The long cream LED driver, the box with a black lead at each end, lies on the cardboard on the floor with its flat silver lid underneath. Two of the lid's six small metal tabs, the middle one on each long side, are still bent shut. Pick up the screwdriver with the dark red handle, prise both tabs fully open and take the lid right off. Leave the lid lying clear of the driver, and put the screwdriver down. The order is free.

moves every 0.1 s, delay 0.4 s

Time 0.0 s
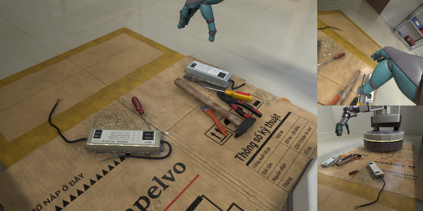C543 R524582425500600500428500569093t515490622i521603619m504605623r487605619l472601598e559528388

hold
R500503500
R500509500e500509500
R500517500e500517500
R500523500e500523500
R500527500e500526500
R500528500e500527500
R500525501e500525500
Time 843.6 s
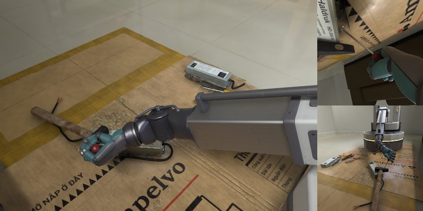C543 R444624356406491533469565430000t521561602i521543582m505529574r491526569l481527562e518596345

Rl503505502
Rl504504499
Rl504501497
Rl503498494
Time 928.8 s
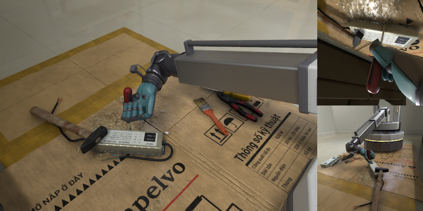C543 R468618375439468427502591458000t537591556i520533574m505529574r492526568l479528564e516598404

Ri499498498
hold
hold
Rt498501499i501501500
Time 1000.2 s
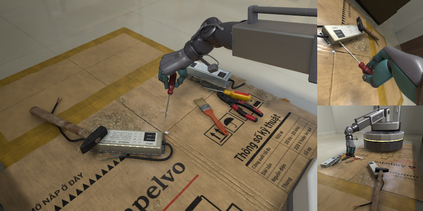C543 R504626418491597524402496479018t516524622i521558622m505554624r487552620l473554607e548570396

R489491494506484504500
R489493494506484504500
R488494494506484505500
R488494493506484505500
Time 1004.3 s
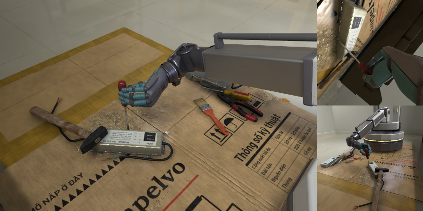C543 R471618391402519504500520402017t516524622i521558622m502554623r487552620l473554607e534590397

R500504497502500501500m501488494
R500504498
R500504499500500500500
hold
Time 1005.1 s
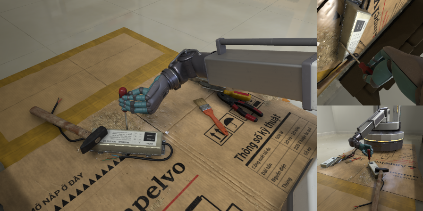C543 R472621388402517505500527404017t515524622i521559622m502554623r487552620l473554607e535592393

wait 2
Rt500524492
hold
R501501501
R502502501
R501503500
R500504500
R500504500
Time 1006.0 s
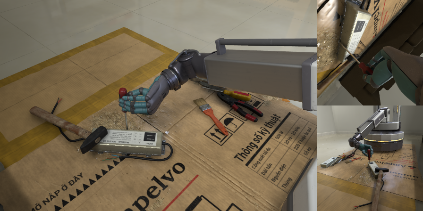C543 R472621388402517505500527404017t515524622i521559622m502554624r487552620l473554607e535592393

R500503500
Rt499524492m503487494
hold
hold
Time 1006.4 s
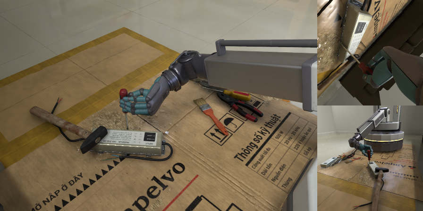C543 R472623388402517505500527404017t515524622i521559622m502554624r487552620l473554607e535593393

hold
hold
Rm497485492
hold
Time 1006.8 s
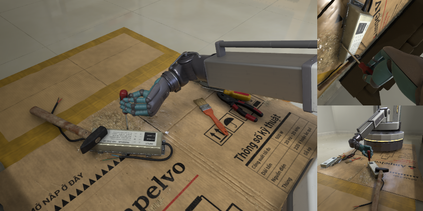C543 R472623388402517505500526404018t515524622i521558622m507555624r487552620l473554607e535593393

hold
Rt499525491i500493498m496487493
hold
Rm498486492
Rm502487494
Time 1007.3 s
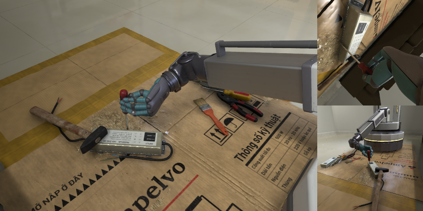C543 R472623388402517505500526404018t516523622i521558622m509554624r487552620l473554607e535593393

hold
hold
R501501502499500500500m499486493
R501501504497500500500m498485492
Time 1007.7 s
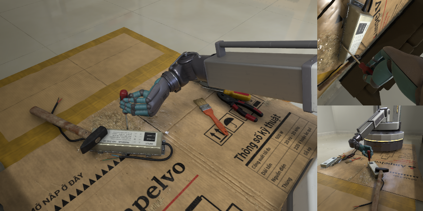C543 R472623388402517505500526404017t515524622i521558622m503554624r487552620l473554607e535593393

R501501505496500500500
R500501505496500501500
R500501505496500501500t501524492m503488494
R501501505496500501500
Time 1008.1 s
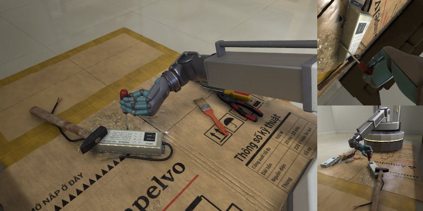C543 R472623388402517504500524403018t516524622i522558622m507554624r487552620l473554607e535594394

R501500505497500500500
R500501505497500500500t500524492m501487493
R500502505496500500500
R501502504496500501500
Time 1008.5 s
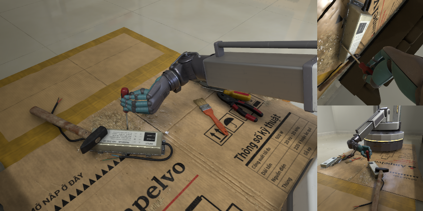C543 R473623390401516503500519402017t516524622i522559622m504554624r487552620l473554607e535596397

R501502504496500501500m497485492
R501502505496500500500
R501502505496500500500
R501502505497500500500i499493498m496487493
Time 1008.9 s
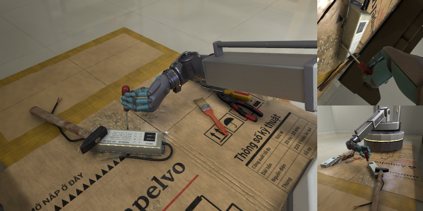C543 R473623392401515503499513401018t517524622i522558622m508554624r487552620l473554607e535598400

R500503505497500500500
R500503505496500501500m498485492
R501501505496500501500m502487493
R501501505496500500500
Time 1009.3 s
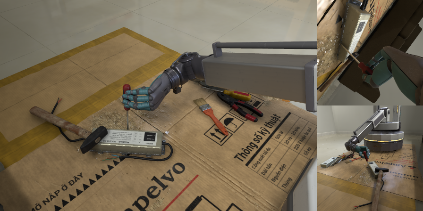C543 R473623394401515502499508400018t516524622i522558622m507554624r487552620l473554607e536599402

R501502505496500500500
R500503505496500501500i499491497m501485492
R500502504
hold
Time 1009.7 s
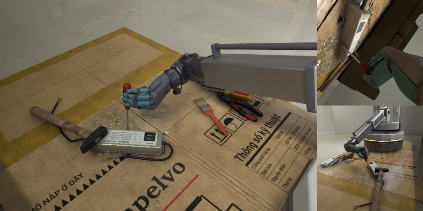C543 R473624396401514501499502400017t515525622i521559622m504555624r487552620l473554607e536602405

hold
hold
hold
hold
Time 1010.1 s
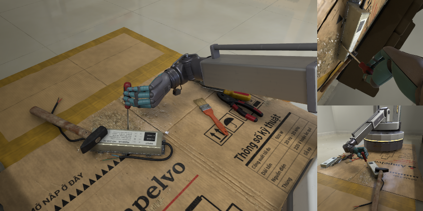C543 R473624397401513500499499400018t515525622i521560622m505555624r487552620l473554607e536603406

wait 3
Rt500519493i500494498m500488494
Rt500515495i500496499m499489495
Rt500512497i500497500m499490496
Rt499510497i500498500m500492496
Rt499508498m502493497
Rt500508498i500499500
Rt500507499m501494497
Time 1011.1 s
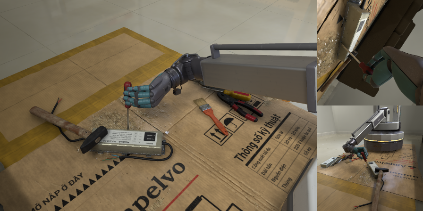C543 R473624397401513501499499400018t515525622i521560622m503555624r487552620l473554607e536603406

Rt500506499
hold
R500501499500503499500t500506499
R500501498500506498500i500501500
R500500498500507497500t500506499m500495498
R499500498500507497500t501506499i500499500
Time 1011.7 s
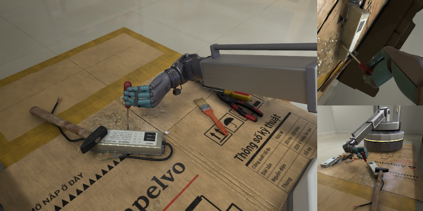C543 R473624397401513500499499400019t515523622i521560622m504555624r487552620l473554607e536603406

R499500498500507497500
R499500498500508498500
R499500498500508498500
R499500498500508497500
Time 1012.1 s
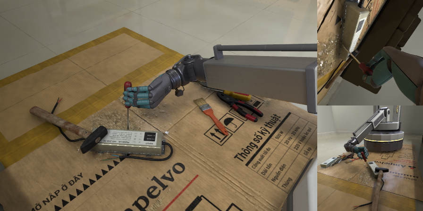C543 R473624397402517509490499400020t515523622i521561622m503555624r487552620l473554607e538601402

R500500498500508497500
R500499498500508498500
R499499499500507498500
R499499499500507497500
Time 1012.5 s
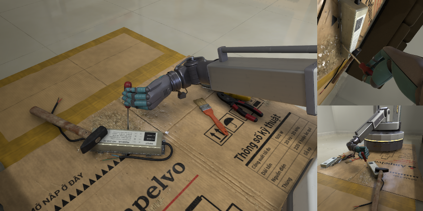C543 R473624396404520520480499402020t515523622i521560622m503554624r487552620l473554607e539599396

R499500499500507497500
R499500498500508498500
R498500498500508498500
R499499498500508498500
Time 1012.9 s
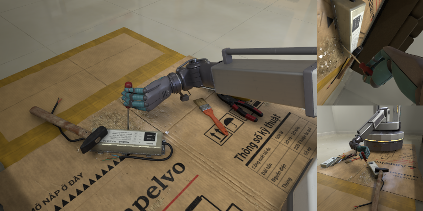C543 R473624396408524530469500405019t515523622i521560622m503554624r487552620l473554607e540597390

R499499499500507498500t499506499i500497499m501495499r500498500l500498500
R499500499500505498500t500505499m500499500r500500499l499500500
Rm500497500r500497500l500497499
hold
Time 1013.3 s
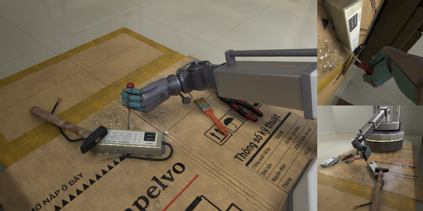C543 R472624396412526540459502409013t516527621i521560622m504551622r487552620l473554607e541595384

hold
Rm500499500
hold
hold
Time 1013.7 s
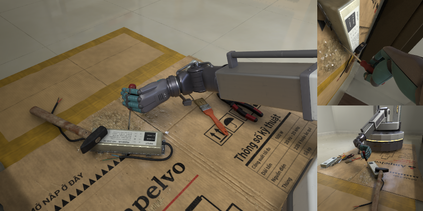C543 R472624396415528544455502411009t515529621i521558622m504548622r487549620l472551606e541594382

hold
hold
Rt501505499i500497500m500498499
R500500500t501514496i499492498m501495498
Rt503524491i499487496m501492496
Rt503527488i499485494m501492495
Rt503528488i499483494m501492496r500499500
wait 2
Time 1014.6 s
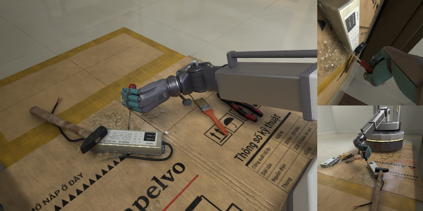C543 R472624396415528544455502411007t516531621i521557622m504547622r487548620l473550606e541594382

hold
hold
hold
hold
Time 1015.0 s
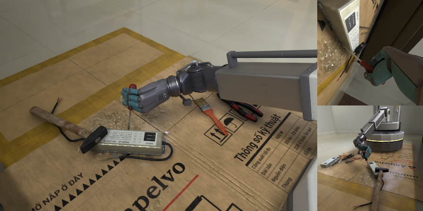C543 R472624396415528544455502411004t516532621i520557621m503546622r487548620l473550606e541594382

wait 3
R499500502499500499500
R499500503497500499500
R498501504496500499500
R498501505497499499500
R498501505497499498500
R498501504497499498500
R498501504496499499500
R499502505496499499500
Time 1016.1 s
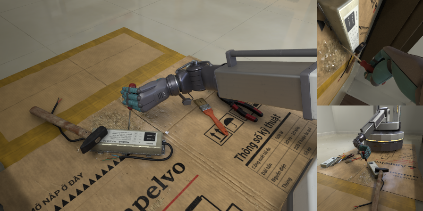C543 R472624397415531543455500411004t515532621i520557621m503546622r487548620l473550606e540594384

R499502505497499499500
R498502505497499498500t502526489
R498502505497499498500
R498502506496499499500m502492496
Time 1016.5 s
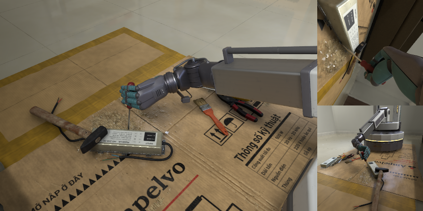C543 R471625399415535540456496410004t516532621i520557621m503546622r487548620l473550606e538594387

R499502506496499499500
R499503505497499499500
R499502504
hold
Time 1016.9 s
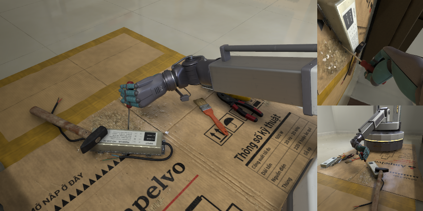C543 R470625400416539537457493410004t515533621i520557621m503546622r487548620l473550606e537594390

hold
R500501501500500500500
hold
hold
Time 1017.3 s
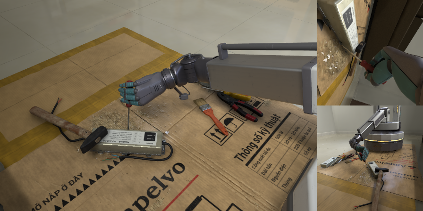C543 R470626401416541535458490410004t515533621i519557621m503545622r487548620l473550606e536594392

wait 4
Rt501526489m502492495
R500502501t503533483i500479491m503489493
R500503502499500500500t503535482i500478491
R501504504498500500500
R501505504497500500500m502489493
R501505505497499500500
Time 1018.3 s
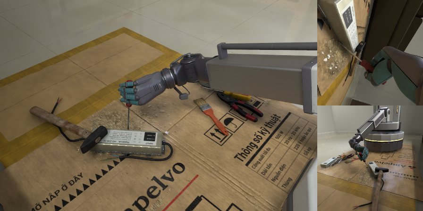C543 R470626401416541535458490410003t515533621i520556621m504545622r487548620l473550606e536594392

R500505505497499500500
R500506505497500500500
R500506505497500501500
R500506505497500501500
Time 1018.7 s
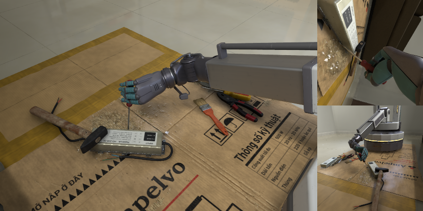C543 R470626402416542533457486411002t515533620i521556621m504545622r487548620l473550606e536595394

R500506505497500500500
R501506505497499500500
R501506505497499500500
R501506505497500500500
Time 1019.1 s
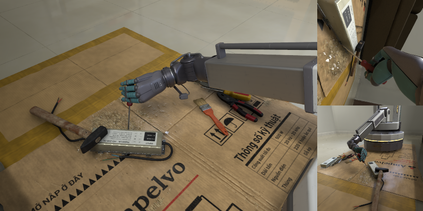C543 R470627404415543531458481411002t515534620i521556621m504544621r487548620l472550606e536597397

R500506504497500500500
R500506504497500500500
R500507505497500501500
R501506504498500501500
